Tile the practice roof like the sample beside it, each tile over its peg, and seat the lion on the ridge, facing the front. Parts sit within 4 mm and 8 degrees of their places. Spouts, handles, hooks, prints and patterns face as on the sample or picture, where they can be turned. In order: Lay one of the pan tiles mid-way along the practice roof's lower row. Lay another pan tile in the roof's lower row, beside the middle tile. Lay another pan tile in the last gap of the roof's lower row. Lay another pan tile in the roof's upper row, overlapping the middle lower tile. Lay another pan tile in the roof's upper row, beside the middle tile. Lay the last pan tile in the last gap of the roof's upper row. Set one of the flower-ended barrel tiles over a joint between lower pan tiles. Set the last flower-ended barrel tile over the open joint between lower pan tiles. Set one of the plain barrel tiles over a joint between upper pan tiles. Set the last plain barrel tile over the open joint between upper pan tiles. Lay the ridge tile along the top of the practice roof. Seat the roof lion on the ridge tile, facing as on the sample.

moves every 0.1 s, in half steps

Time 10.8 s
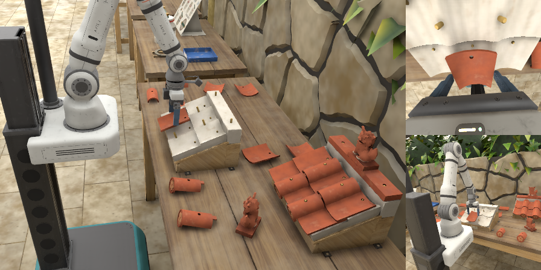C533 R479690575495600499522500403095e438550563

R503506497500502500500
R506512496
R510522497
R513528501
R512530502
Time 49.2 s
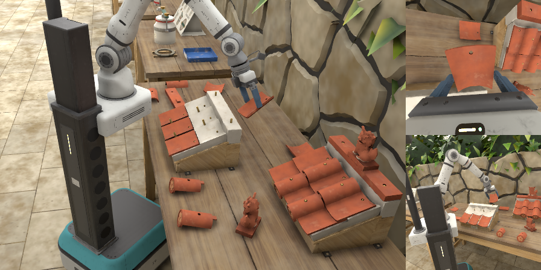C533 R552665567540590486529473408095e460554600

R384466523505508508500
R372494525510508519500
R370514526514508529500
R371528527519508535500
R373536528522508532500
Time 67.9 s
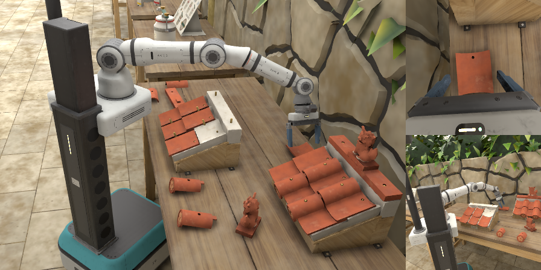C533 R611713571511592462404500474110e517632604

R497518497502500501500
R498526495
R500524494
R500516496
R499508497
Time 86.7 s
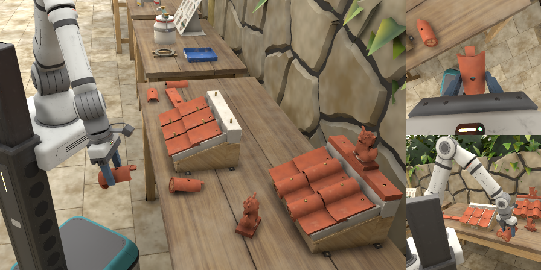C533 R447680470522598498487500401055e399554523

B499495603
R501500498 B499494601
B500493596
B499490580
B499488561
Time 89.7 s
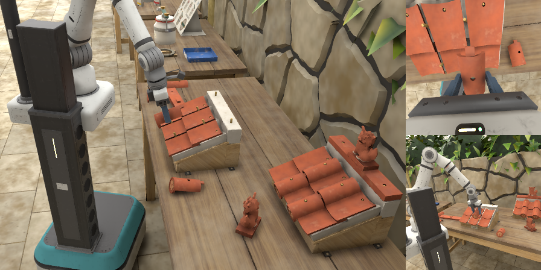C533 R475680558522598504519500402055e413553593

R500510500 B500500500
R501522503
R502540505500498500500
R503548510
R502550511500498500500
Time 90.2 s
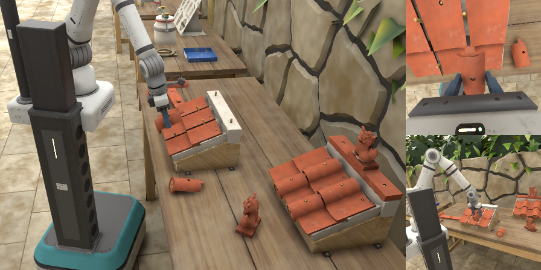C533 R475685558522598504520500402055e417556590

R502546505500498500500
R503534503
R503522503
R504508501
hold
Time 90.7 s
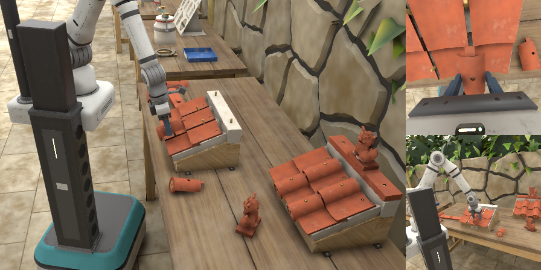C533 R476695560521598504521500402055e422560587

hold
hold
R502508501500498500500
R506518502
R509526504
R509528504498500499500
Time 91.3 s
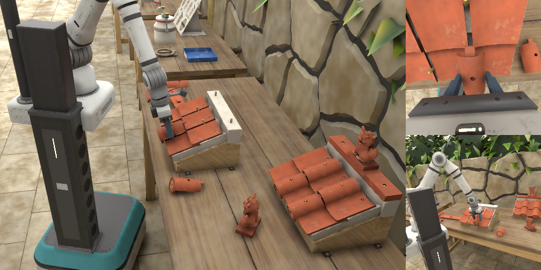C533 R477698560521598505522500402055e425562585

R509528504
R512524502
R510518502
R508512501
R504510501
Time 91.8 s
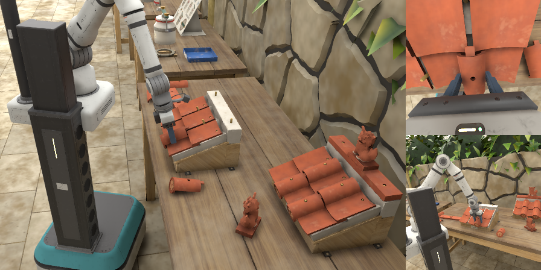C533 R479703561522598504522499402055e430566584

R504508501
R504508501
R504506501
R502504501
hold
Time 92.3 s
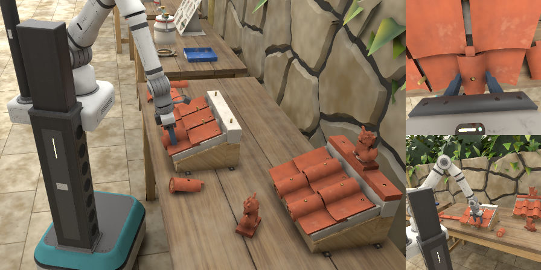C533 R480705561522598504522499402055e431567583

hold
R500500500
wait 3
R500500500500500500510
R500500500500500500509
hold
hold
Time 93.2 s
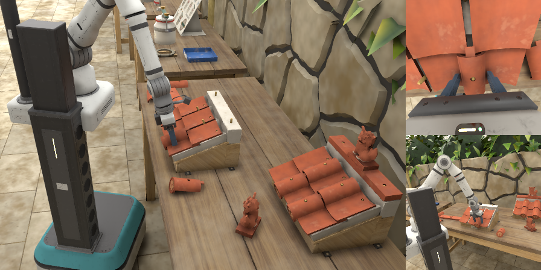C533 R480705561522598504522499402064e431567583

R498494499
R494482500
R486462497499500502500
R483438489
R490428470493500502514
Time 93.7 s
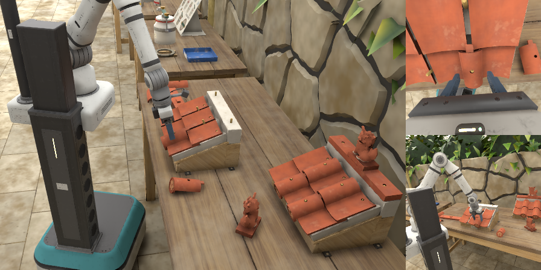C533 R478696559521598503522499402064e426562586

R512434436477500498500
R535450404464500493500
R552464387458500481500
R554480384463500479500
R551498385475498488500
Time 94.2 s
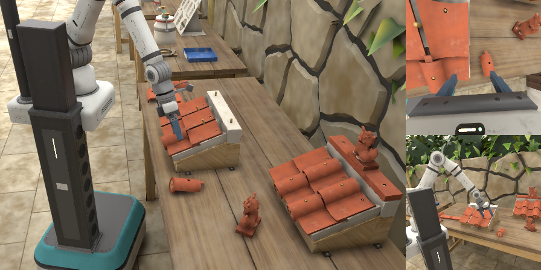C533 R488686534532592476520469407078e422560585

R544518393490498503500
R532536414506498524500
R518544438517500539500
R509546456520500547500
R502544468520502547500
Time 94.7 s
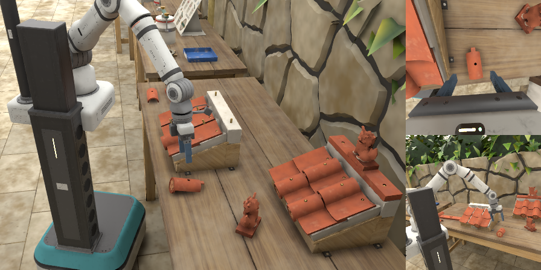C533 R494695516506599485528484405078e434576572

R497542475517502545500
R498544478513502539500
R499552480508500529500
R498552484504500519500
R497540490501500509500
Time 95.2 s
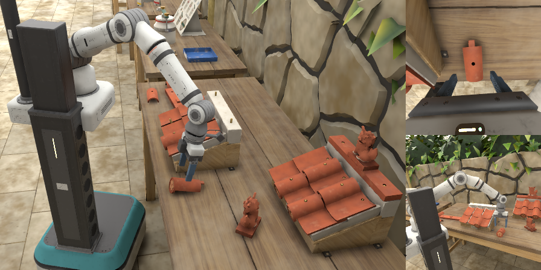C533 R494707511479598494529500404078e446597563

R499524497
R500512500
hold
hold
hold
R497512501
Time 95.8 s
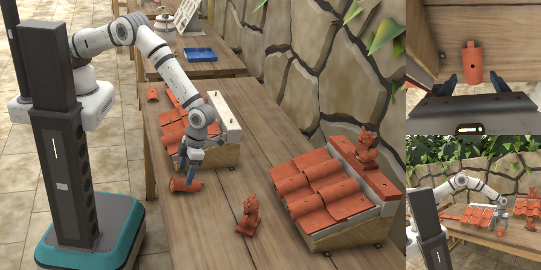C533 R494710511479598494529500404078e447600562

R496528500
R494540498
R496542499
R496536500
R498524499
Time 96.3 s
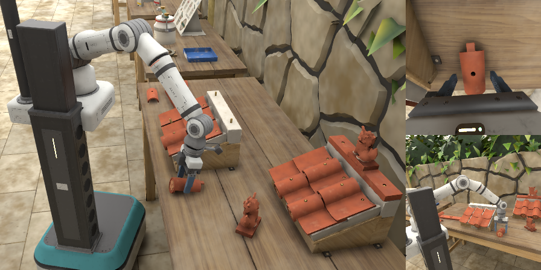C533 R493719510479598494529500404078e448605560

R498514499
hold
R500502500
R500500500500500500468
hold
hold
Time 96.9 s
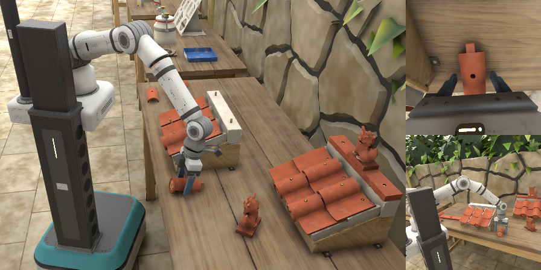C533 R492721510479598494529500404074e449606560

hold
hold
hold
hold
hold
R500484500
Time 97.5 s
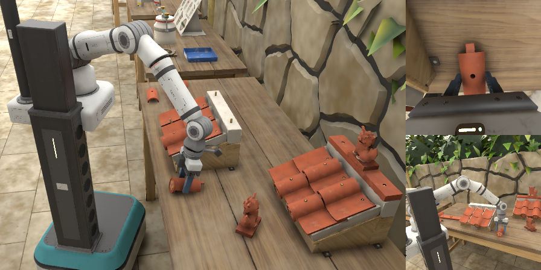C533 R492721510479598494529500404055e449606560

R499466502
R498444510500500496500
R496430522499500491500
R497422531497500480500
R497426535493500469500
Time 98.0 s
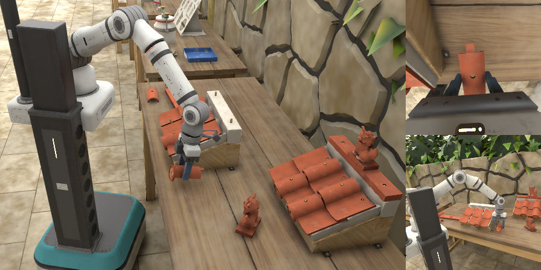C533 R492707514486599493529497404055e444592565

R495436535490500464500
R496444533489500463500
R498448533486500464500
R496446537483500466500
R491440550483500466500
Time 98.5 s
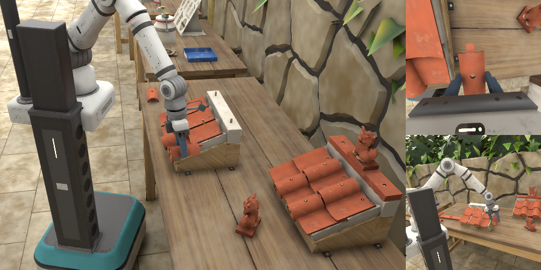C533 R491692523518597481525477406055e430570576

R486436563484500468500
R478438577493500480500
R473446590500500489500
R467462601508502497500
R462478608513500501500
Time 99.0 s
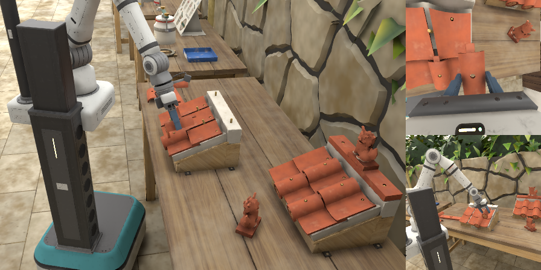C533 R485679543533591476519468407055e416555592

R461498611521500506500
R462512610528498506500
R465520600531498503500
R468522586530496499500
R474524573526496495500
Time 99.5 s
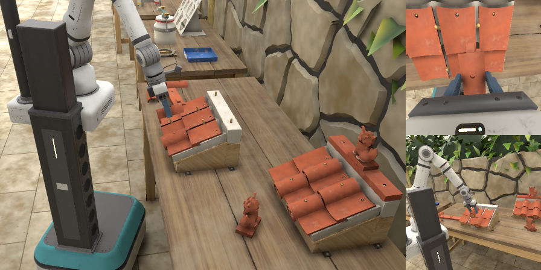C533 R475681569531595496521489403055e410551600

R480524563521498491500
R485524554514498491500
R488526547510500491500
R492530538507500492500
R495532530505500493500
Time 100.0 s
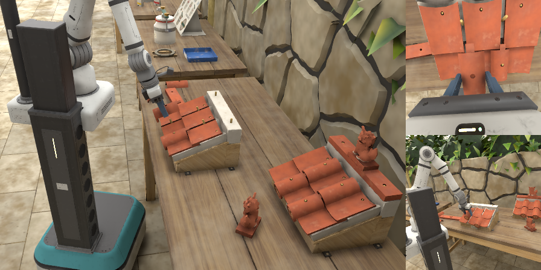C533 R470688582538592508521499402055e412551599

R500530522
R502528516
R505522510
R504516506
R502508501
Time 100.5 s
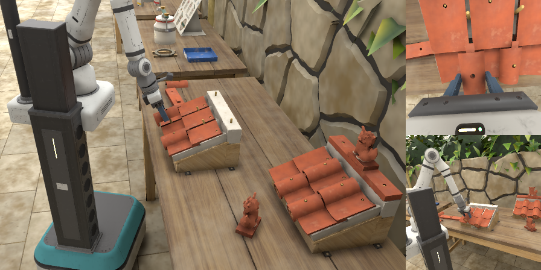C533 R471695586539592508522500402055e418554597

hold
R500500500
hold
hold
R500506500501500498500
R501514498
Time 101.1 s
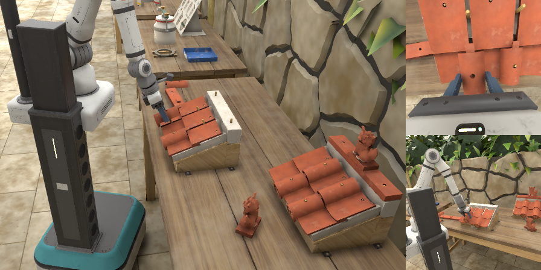C533 R471695586539592508522500402055e419555596

R504524500
R508528501498500499500
R510528502
R510524502
R510518502
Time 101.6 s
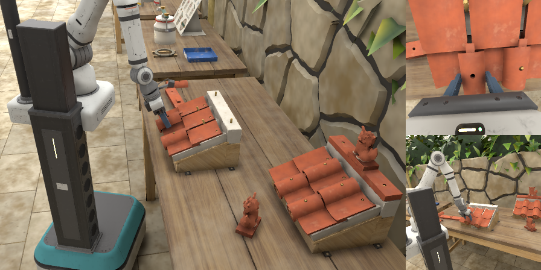C533 R473702586540591508522499402055e426560593

R507514503
R506510502
R504508501
R504508501
R502508501
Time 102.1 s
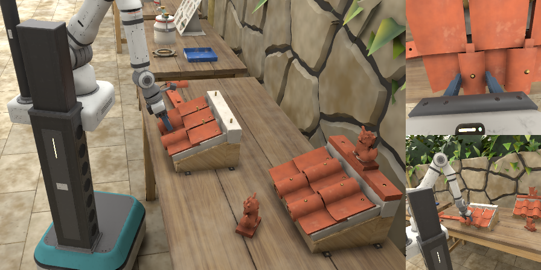C533 R474705587540591508522499402055e430562592

R502504501
hold
hold
R500500500
hold
hold
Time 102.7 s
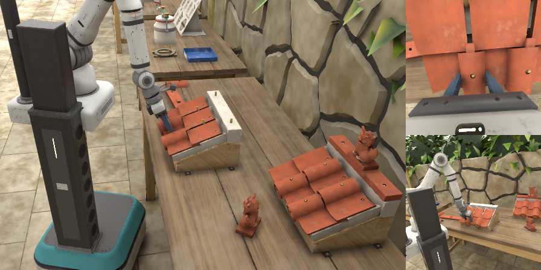C533 R474705587540591508522499402055e430562592

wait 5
R500500500500500500510
R500500500500500500509
hold
hold
R500496500
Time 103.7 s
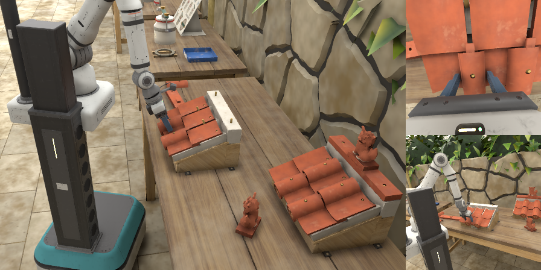C533 R474705587540591508522499402064e430562592

R496484499
R491468496
R484450498
R482436508500500500514
R485424533
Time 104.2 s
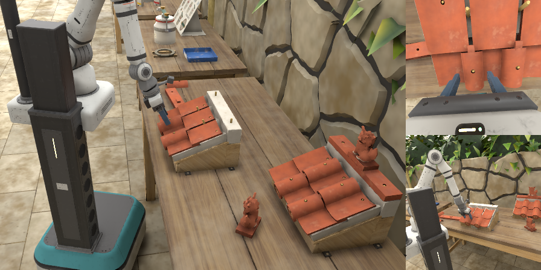C533 R472696587540591508522499402064e420555597

R491420557
R496430565499498502500
R499442564497500503500
R502456556497500503500
R500462554497500503500
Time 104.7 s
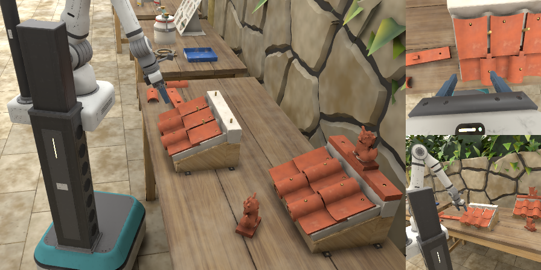C533 R470679601539592506522497403078e402546612

R501468548
R503470546499500504500
R503472548499500504500
R502472556499500504500
R501468569499500504500
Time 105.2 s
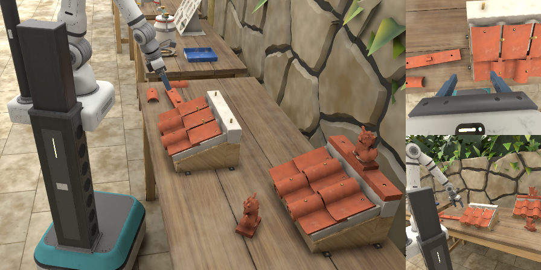C533 R471672614537593504523496403078e393544618

R503466585500500504500
R505470598502500505500
R505476609505500504500
R503486615509498504500
R503498619511498504500
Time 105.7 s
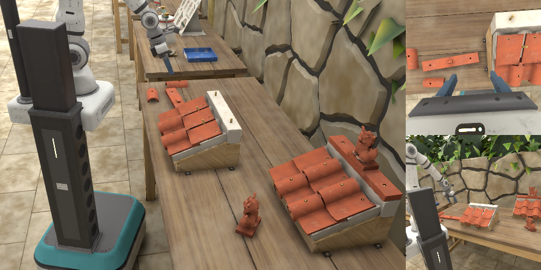C533 R471665639534594507524498403078e389544622

R503510619512498502500
R504520617513496501500
R500528616513496501500
R499536613512498502500
R500544611510498502500
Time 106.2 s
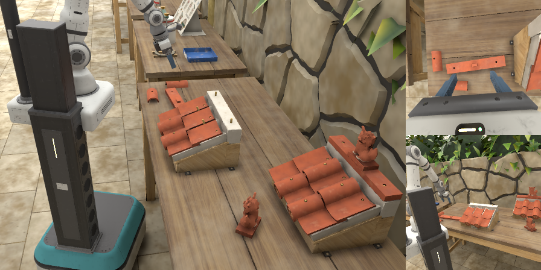C533 R472669665532593515526507404078e399546631

R502548606507498498500
R499548596
R498548587501500496500
R500546577500500496500
R500544573498500495500
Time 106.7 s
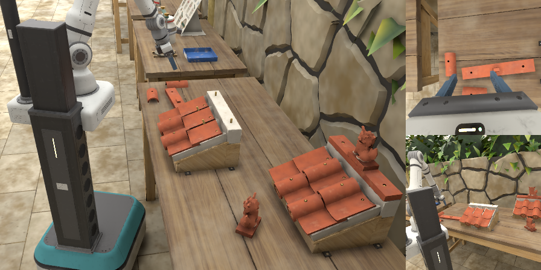C533 R472682692534592518527509404078e410553647

R501548575496502494500
R500556582494502493500
R501564586493502495500
R501568586493502495500
R501568580495502496500
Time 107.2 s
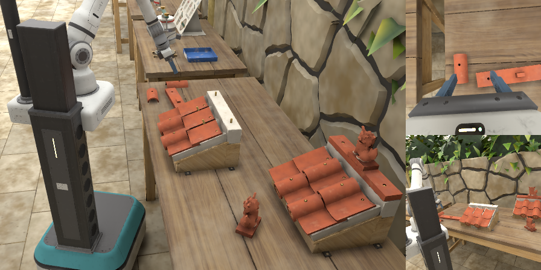C533 R472697713538592512526502404078e418565668

R502568572497500497500
R504560555
R505550536
R505538521
R505528510
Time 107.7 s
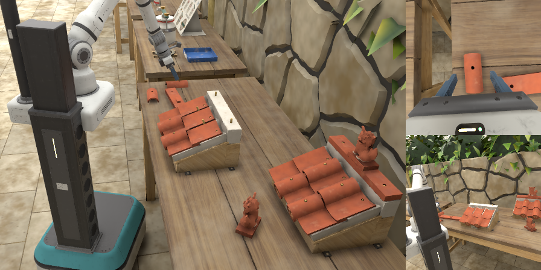C533 R473710725539591510526500403078e422578681

R502514505
hold
hold
hold
R507512498499502502500
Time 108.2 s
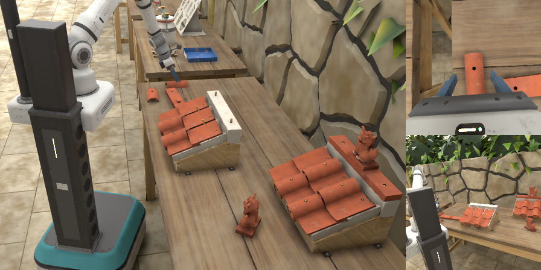C533 R473713726539591511526500403078e423579682

R511526498
R513536499
R511538500
R508530501
R504522501
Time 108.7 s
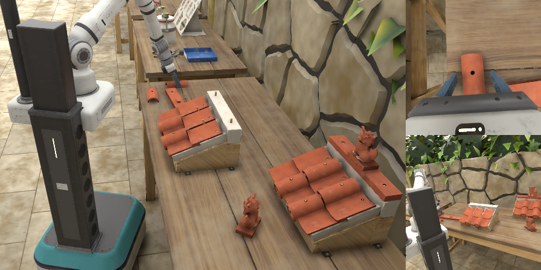C533 R476721726539592510525500403078e427586685

R502514501
hold
hold
hold
R500500500500500500466
hold
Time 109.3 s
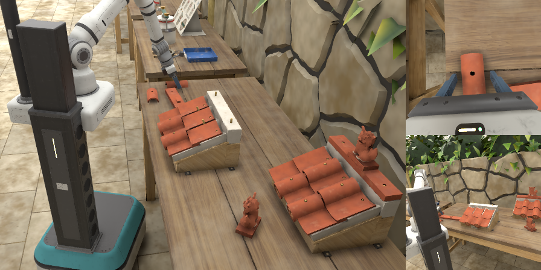C533 R476723726539592510525500403078e428587686

hold
hold
hold
hold
hold
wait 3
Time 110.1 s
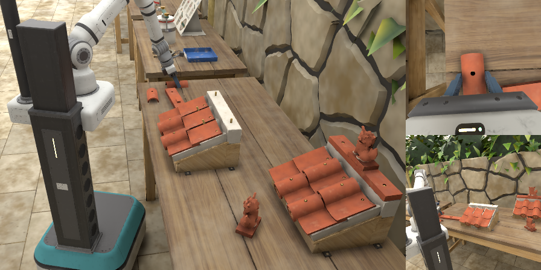C533 R476723726539592510525500403054e428587686

R501482498
R500460494
R504434478
R507418455501502498500
R513406434503500497500
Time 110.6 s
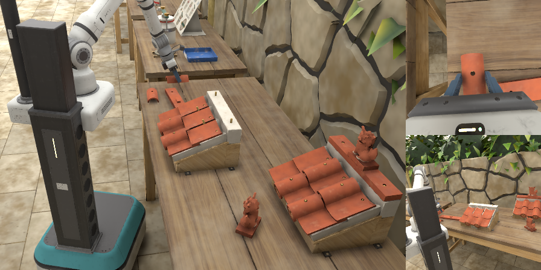C533 R477711722539591510525500403054e425578679

R513402417505500498500
R515404407507500498500
R515410405508500501500
R515424411507498503500
R513438423507498503500
